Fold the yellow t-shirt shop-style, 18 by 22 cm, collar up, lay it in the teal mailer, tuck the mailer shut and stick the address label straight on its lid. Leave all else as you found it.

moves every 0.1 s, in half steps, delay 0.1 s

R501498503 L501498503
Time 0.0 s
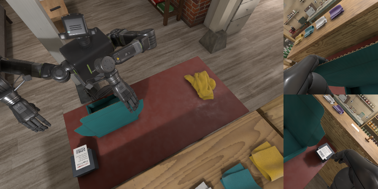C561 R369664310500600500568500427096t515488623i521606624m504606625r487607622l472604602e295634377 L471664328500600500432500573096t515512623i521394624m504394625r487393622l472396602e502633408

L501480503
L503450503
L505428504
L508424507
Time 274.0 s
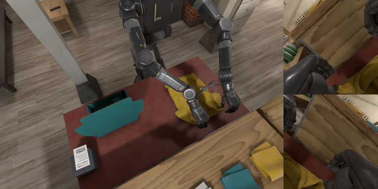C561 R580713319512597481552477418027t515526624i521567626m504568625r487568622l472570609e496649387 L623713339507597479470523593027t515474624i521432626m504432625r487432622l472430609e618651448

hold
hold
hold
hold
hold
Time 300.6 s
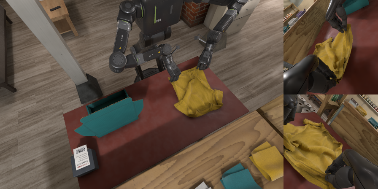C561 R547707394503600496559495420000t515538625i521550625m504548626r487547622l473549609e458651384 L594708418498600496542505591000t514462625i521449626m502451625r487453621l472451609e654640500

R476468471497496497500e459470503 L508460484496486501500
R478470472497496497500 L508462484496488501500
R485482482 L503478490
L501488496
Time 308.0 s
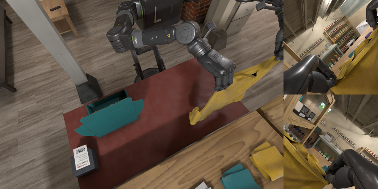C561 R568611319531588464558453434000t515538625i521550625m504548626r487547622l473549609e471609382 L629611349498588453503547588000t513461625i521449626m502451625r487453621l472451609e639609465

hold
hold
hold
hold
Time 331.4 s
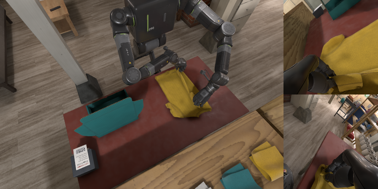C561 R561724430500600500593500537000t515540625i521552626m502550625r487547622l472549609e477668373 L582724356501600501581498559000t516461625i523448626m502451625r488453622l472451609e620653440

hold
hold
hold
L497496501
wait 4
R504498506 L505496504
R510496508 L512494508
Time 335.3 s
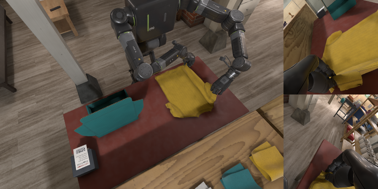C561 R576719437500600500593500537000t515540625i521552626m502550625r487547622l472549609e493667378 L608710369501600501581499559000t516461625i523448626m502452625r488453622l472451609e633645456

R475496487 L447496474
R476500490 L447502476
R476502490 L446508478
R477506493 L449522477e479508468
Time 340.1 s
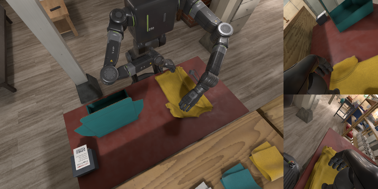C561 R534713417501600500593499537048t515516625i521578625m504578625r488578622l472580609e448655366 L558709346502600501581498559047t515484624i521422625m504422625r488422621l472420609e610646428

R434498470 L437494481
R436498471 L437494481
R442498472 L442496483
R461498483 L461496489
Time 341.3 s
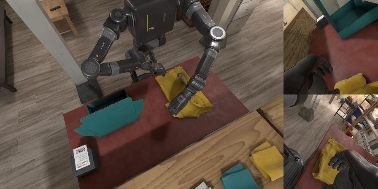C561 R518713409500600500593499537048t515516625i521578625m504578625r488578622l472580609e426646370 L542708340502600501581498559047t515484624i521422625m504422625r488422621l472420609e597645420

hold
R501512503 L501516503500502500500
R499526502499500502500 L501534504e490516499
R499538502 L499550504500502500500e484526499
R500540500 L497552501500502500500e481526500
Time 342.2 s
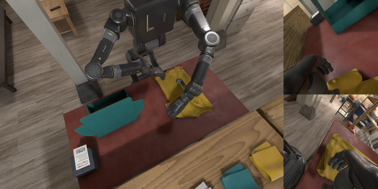C561 R518725409499600499592501538048t515516625i521578625m504578625r488578622l472580609e429653371 L542725341502600502582498557047t515484624i521422625m504422625r488422621l472420609e591654420

R501520503 L499528502
hold
hold
L501496503500500500500
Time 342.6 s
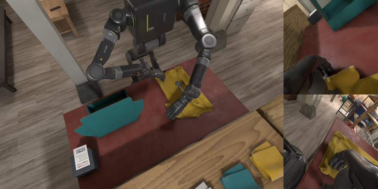C561 R518728409499600500593501538047t515516625i521578625m504578625r488578622l472580609e429653371 L541729341502600501583498556047t515484624i521422625m504422625r488422621l472420609e589657420

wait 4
R503500503 L504498501
hold
hold
hold
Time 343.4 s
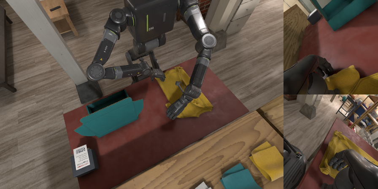C561 R518728409499600500593501538047t515516625i521578625m504578625r488578622l472580609e430654371 L542729340502600501583498556047t515484624i521422625m504422625r488422621l472420609e589657420

Rt500503500i500497500m500497500r500497500l501498500 Lt500498500i500502500m500502500r500503500l500503500
Rt500506500i500495500m500495500r500495500l501496500 Lt500495500i500504500m500505500r500505500l500505500
Rm500495500r500495500 Ll500505500
Rt500505500i500495500m500495500r500495500l500496500 Lt500496500i500504500m500505500r500505500l500505500
Rt500505500i500495500m500495500r500495500l500496500 Lt500497500i500504500m500505500r500505500l500505500
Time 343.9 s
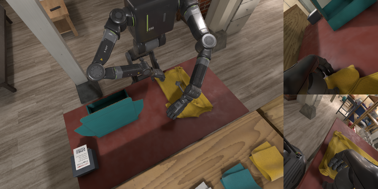C561 R519728409499600500593501538037t515521625i521573625m504573625r488573622l473576609e430654371 L542729340502600501583498556038t515480624i521427625m504427625r488427621l472425609e589657420

Rm500495500r500495500l500496500 Lt500497500i500504500r500505500l500505500
Rt500505500i500495500m500495500r500495500l500496500 Lt500496500i500504500m500505500r500505500l501505500
Rt500505500i500495500m500495500r500495500l500496500 Lt500496500i500504500m500505500r500505500l501505500
Rt500505500i500495500m500495500r500495500l500495500 Lt500496500i500504500r500505500l500505500
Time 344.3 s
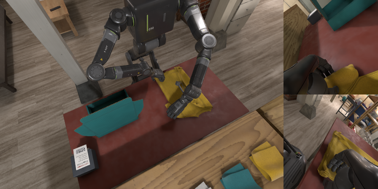C561 R519728409499600500593501538027t515526625i521568625m504567625r488568622l473572609e430654371 L542729340502600501583498556031t515477624i521431625m504432625r488432622l472431609e589657420

Rt500505500i500495500m500495500r500495500l500495500 Lt500496500i500504500m500505500r500505500l500505500
Rt500505500i500495500m500495500r500495500l500495500 Lt500496500i500504500m500505500r500505500l500505500
Rt500505500i500495500m500495500r500495500l500495500 Lt500495500i500504500r500505500l500505500
Rt500505500i500495500m500495500r500495500l500494500 Lt500495500i500504500m500505500r500505500l500505500
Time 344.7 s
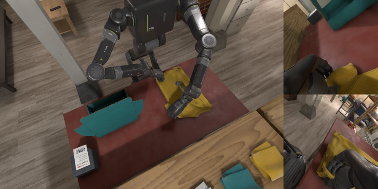C561 R519728409499600500593501538015t515532625i521562625m504562625r488562622l472566609e430654371 L542729340502600501583498556022t515474624i521436625m504438625r488439622l472437609e589657420

Rt500505500i500495500m500495500r500495500l500494500 Lt500495500i500504500m500505500r500505500l500505500
Rt500505500i500495500m500495500r500495500l500494500 Lt500495500i500504500m500505500r500505500l500505500
Rt500505500i500494500m500495500r500495500l500494500 Lt500495500i500504500m500505500r500505500l500505500
Rt500506500i500494500m500494500r500495500l500494500 Lt500494500i500504500m500505500r500505500l500505500
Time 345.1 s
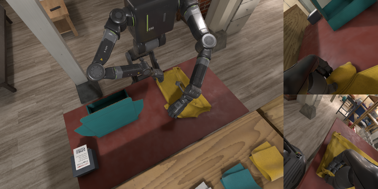C561 R519728409499600500593501538003t515537625i521556626m504555626r488555622l472557610e430654371 L542728340502600501583498556010t515468625i521441625m504444625r488445622l472444609e589657420

Rt500506500i500494500m500494500r500495500l500494500 Lt500494500i500504500m500505500r500505500l500505500
Rt500508499i500493499m500494499r500494500l500494500 Lt500494500i500505500m500505500r500505500l500505500
Rt500508499i500493498m500494499l500495500 Lt500493500i500505500m500506500r500505500
Rt501511496i499493498m500496498 Lt500492499i500505500m500506500l501503500
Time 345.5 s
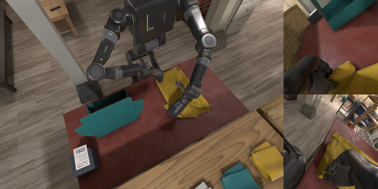C561 R519728409499600500593501538000t515539626i522552626m504551626r488548622l472550610e430654371 L542728340502600501583498556002t515464626i521445626m504449626r488451622l472450609e589657420

Rt503525490i498486495m501493496 Lt500494499i500506499
Rt505537482i497479491m501489494 Lt500496498i500507498
Rt505541479i498479490m501489494 Lt500493498i500504499m501504498
Ri498479490 L501500503t501479493i499509496m501507496
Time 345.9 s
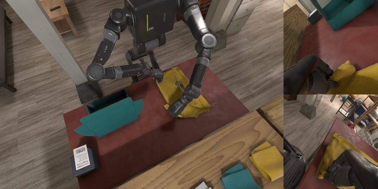C561 R518728409499600500593501538000t514540626i522550626m502549625r488547622l472549610e430654371 L542728340502600501583498556001t515465626i522448626m503451627r488453622l473451609e589657420

Lt503466486i498515493m501510494
Lt504458479i497520490m502512493
hold
L503500503t504461480
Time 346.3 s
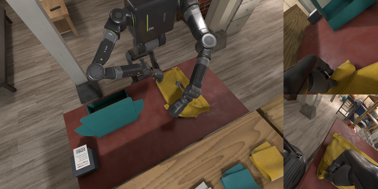C561 R518728409498600500593501538000t514541625i521551626m502549625r488547622l472549610e430654371 L542728340502600501583498556000t516462625i523447626m502453626r488453622l473451609e589657420

R503500503 Lm503510494
L504500506
hold
R503498503 L504500506
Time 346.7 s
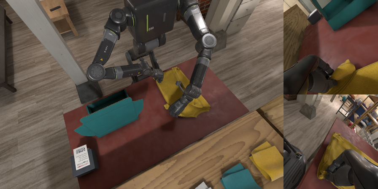C561 R519728409498600500593501538000t514541625i521551626m502549625r488547622l472549610e430654371 L542728341502600501583498556000t517462625i523446626m504453626r488453622l473451609e590657420

L505498504
L507498504
R503500503
L505500504
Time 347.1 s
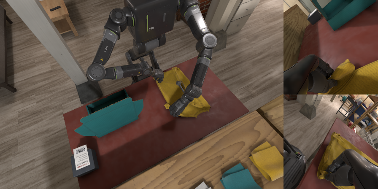C561 R519728409498600500593501538000t514541625i521551626m502549625r488547622l472549610e430654371 L543728341502600501583498556000t517462625i523446626m504452626r488453622l473451609e591657421

R505500504
L504500506
L504498506
R503498503
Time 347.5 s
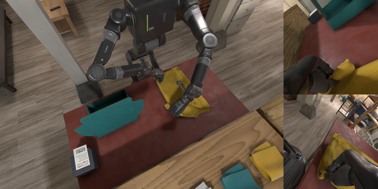C561 R520728409498600500593501538000t514541625i521551626m502549625r488547622l472549610e431654371 L544728341502600501583498556000t517462625i523446626m504452626r488453622l473451609e591657421

L505498504
R503500505
hold
hold
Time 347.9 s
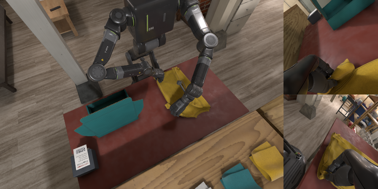C561 R520728409498600500593501538000t514541625i521551626m502549625r488547622l472549610e431655371 L544728342502600501583498556000t517462625i523446626m504452626r488453622l473451609e592657421

R501498503
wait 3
R505490504 L507484504
R507480504 L510468508
R510472508 L518456510
R512470508 L519456513
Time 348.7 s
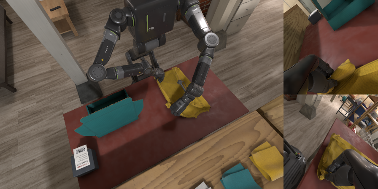C561 R521726410499600500593501538000t514541625i521551626m502549625r488547622l472549610e432654370 L545725342502600501583498556000t517462625i523446626m504452626r488453622l473451609e595654422

R515472511 L525456514
R519474513 L529458516e539472511
R522478511 L532464517
R523480512 L536470520
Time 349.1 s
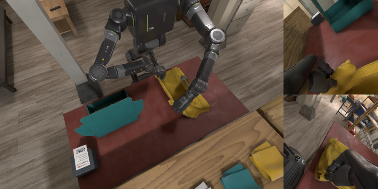C561 R523722411498600500593501538000t514541625i521551626m502549625r488547622l472549610e434653369 L549718344502600501583498556000t517462625i523446626m504452626r488453622l473451609e601651424

R525482514 L539474521
R527486515 L541478522
R527490515 L541486522
R525494514 L541492524
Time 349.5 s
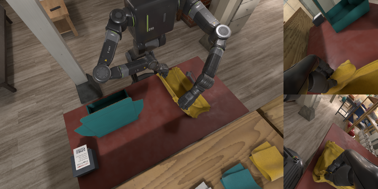C561 R528718413498600500593502538000t514541625i521551626m502549625r488547622l472549610e441655368 L557713348502600501583498556000t517462625i523446626m504452626r488453622l473451609e610648429

R525498514 L539500521
R523504514 L537506521
R521508513 L534512519
R519510513 L532518519e516502516
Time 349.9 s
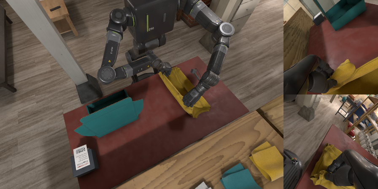C561 R533719416498600500593502538000t514541625i521551626m502549625r488547622l472549610e446657367 L565713352502600501583498556000t517462625i523446626m504452626r488453622l473451609e615649433

R518514510 L529522516e512506514
R514516509 L523526512
R510520508 L518532510
R508520507 L512532508
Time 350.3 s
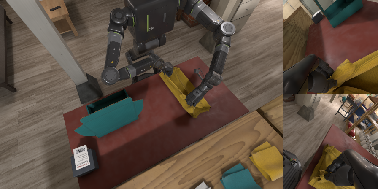C561 R536722418498600500593502538000t514541625i521551626m502549625r488547622l472549610e449660368 L570718354502600501583498556000t517462625i523446626m504452626r488453622l473451609e617651435

L506522506
hold
hold
hold
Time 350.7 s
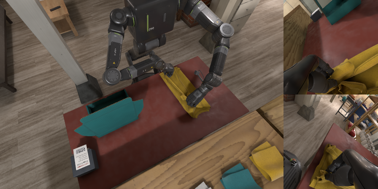C561 R537724418498600500593502538000t514541625i521551626m502549625r488547622l472549610e450662368 L571722355502600501583498556000t517462625i523446626m504452626r488453622l473451609e616652436

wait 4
R503500503t505534484i498482492m503493496r499502500l500503500 L501498503t502466483i496517492m501507495r500497500l499497500
R507500504t502512494i500500498m502506499r499510501l498512501 L505498504t500487494i498501498m500491500r499489501l497487502
R509498505t501484499i500520501m502523500r499524502l499524501 L508498507t498514499i499480501m500481500r499474501l498475501
R509498505t500475499i499525499m501525500r500524500l500525500 L508498507t498526500i502482500m500474500r499472500l500477500
R508498507t501470500i499527499m501521500r501516499 L508498507t498529500i500482498m501478499r501480499l502481498
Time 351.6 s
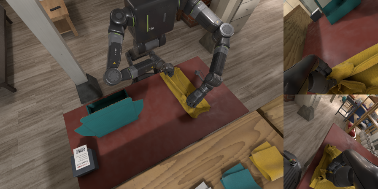C561 R538724418498600500593502538008t515538624i522561626m504562625r486562623l470565611e451662368 L572722356502600501583498556010t516463624i521436627m504440626r487437623l470434611e617652437

R508498507t500483500i500512499m500511500r501508498l502508499 L508498507t500516500i500490498m500486499r501491499
R508498507t500495500r501507499l501505499 L508498507t500504499i500495499r501497499l501494499
R507498504i500498500 L509498505t500499500
R506498506 L509498505r500499500
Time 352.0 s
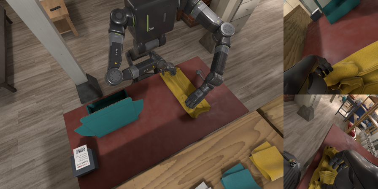C561 R540724419498600500593502538048t515515624i521579625m504578625r488576622l472579610e453663369 L574722356502600501583498556048t515485624i521422625m504422625r488422621l472420609e618653438

R508498507 L509498505
R508498507e513498498 L508498507m500501500
R509498505 L508498507
R510496508 L512494508
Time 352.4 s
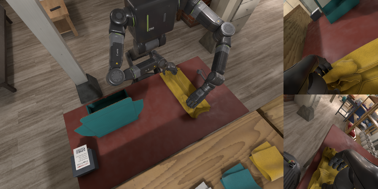C561 R541724420498600500593502538047t515516624i521578625m504578625r488579621l472580609e456663368 L576722357502600501583498556047t515484624i521422625m504422625r488422622l472420609e619653439

R514492509 L514490509
R516490509 L518486510
R515486507 L516484509
R510468501500508500500 L513470513499492502500
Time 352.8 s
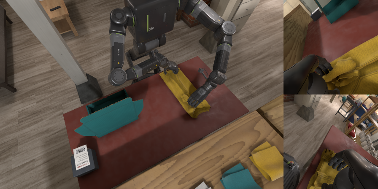C561 R544723421498600500593502538047t515516624i521578625m504578625r488579621l472580609e459663368 L579721359502600501583498556047t515484624i521422625m504423625r488422622l472420609e621652441

R506446494499518497500 L510454514499484502500e529466522
R504436487499524496500 L510446516499476502500
R502440486501526496500 L512446514497476501500
R504454482503528499500 L513454517499474502500
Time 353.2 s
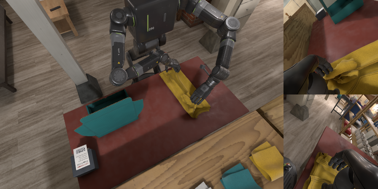C561 R546714420500600500596500527047t515516624i521578625m504578625r488579621l472580609e458661368 L581713361501600500576499565047t515484624i521422625m504423625r488422622l472420609e627645446

R505464478503530499500 L516462516499474502500
R504472476502530501500 L516470516501472503500
R502474473503532499500 L518472516501470503500
R501474471504532499500 L520472517501470503500
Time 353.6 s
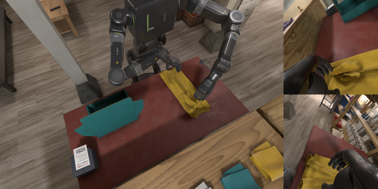C561 R547707416500600502600499508047t515516624i521578625m504578625r488579621l472580609e457662368 L584706364499600500563501577047t515484624i521422625m504423625r488422622l472420609e632640451

R500476468504534499500 L519476519501470503500
R499478466503534499500e493492496 L522476518503468505500e517474526
R497480463503534499500e492494498 L522478518503468505500
R496482461503532499500 L524480516501468503500
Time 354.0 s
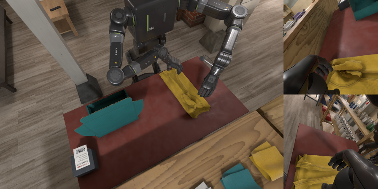C561 R547703409502600504599499485047t515516624i521578625m504578625r488579621l472580609e455661367 L589702367496600501546501589047t515484624i521422625m504423625r488422622l472420609e635636457

R496484461504532501500 L522484518501470503500
R494488460504532501500 L523486518501472503500
R494488460502530501500 L522488516503472503500
R493492462503528499500 L523490514501474503500
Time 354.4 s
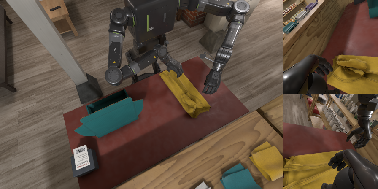C561 R547700402503600506593500464047t515516624i521578625m504578625r488579621l472580609e453661368 L593699370494600501528501596047t515484624i521422625m504423625r487422622l472420609e637634462

R493492462503526499500 L521492513501476503500
R493496462503526499500 L520494515501476503500
R495496465502524501500 L519496513501478503500
R495498477500516500500 L512498508501486503500
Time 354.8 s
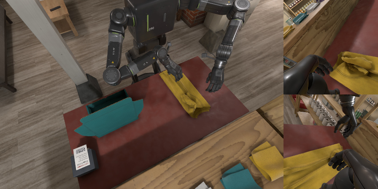C561 R546699395504600507587500450047t515516624i521578625m504578625r488579621l472580609e452661368 L597698372492600501513500599047t515484624i521422625m504423625r487422622l472420609e639634465

hold
hold
hold
hold
hold
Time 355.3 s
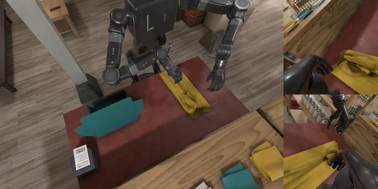C561 R545699392505600507583500444047t515516624i521578625m504578625r488579621l472580609e451661368 L599698373491600501507500600047t515484624i521422625m504423625r488422622l472420609e639634466

R497498501
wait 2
R497498501 B497503500
B489512500
L498496506 B478524499
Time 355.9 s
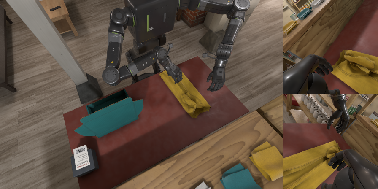C561 R545699393505600508583500444047t515516624i521578625m504578625r488579621l472580609e452661370 L599698374491600501507499600047t515484624i521422625m504423625r487422622l472420609e640634468

B472531499
B472530500
B481520500
hold
